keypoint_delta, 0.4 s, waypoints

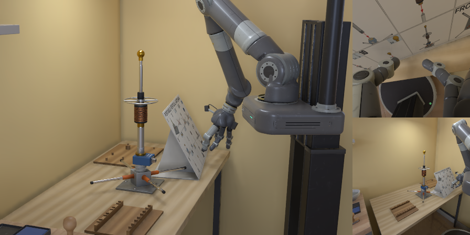R 153 575 1977, -42 91 4, 51 20 84, 46, tips 0 -36 176, 30 123 158, 0 33 178, -30 124 157. Base. Camera 656, 0 22 98, 100 -2 0

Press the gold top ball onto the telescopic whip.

R504428500483493472517506528t500483500i500502498m500517501r500500500 B500500500
